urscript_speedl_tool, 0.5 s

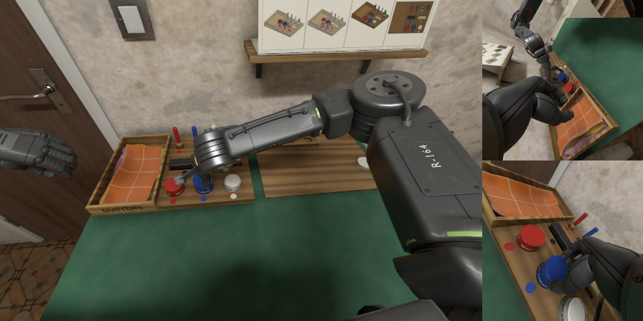R -108 427 343, 0 100 0, -50 0 86, 44, tips 14 10 105, 17 68 105, 3 66 106, -11 60 102, -23 61 92. L -373 296 253, -4 96 28, -99 -1 -11, 19, tips 16 -28 105, 18 -60 105, 3 -60 105, -10 -61 102, -23 -62 92. Base. Head -12 46. Camera 1297, 0 72 69, 100 0 0

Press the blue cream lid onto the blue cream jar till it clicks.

speedl(in_tool([-0.004, -0.001, -0.001, 0.00, 0.00, 0.00]), a=5) # right
rq_move(163) # right
set_thumb([0.000, 0.000, 0.000]) # right
set_index([0.000, 0.000, 0.000]) # right
set_middle([0.000, 0.000, 0.000]) # right
set_ring([0.000, 0.000, 0.000]) # right
set_little([0.000, 0.000, 0.000]) # right
speedl(in_tool([0.000, 0.000, 0.000, 0.00, 0.00, 0.00]), a=5) # left
rq_move(197) # left
set_thumb([0.000, 0.000, 0.000]) # left
set_index([0.000, 0.000, 0.000]) # left
set_middle([0.000, 0.000, 0.000]) # left
set_ring([0.000, 0.000, 0.000]) # left
set_little([0.000, 0.000, 0.000]) # left
set_base([0.000, 0.000, 0.000])
set_head([0.00, 0.00])
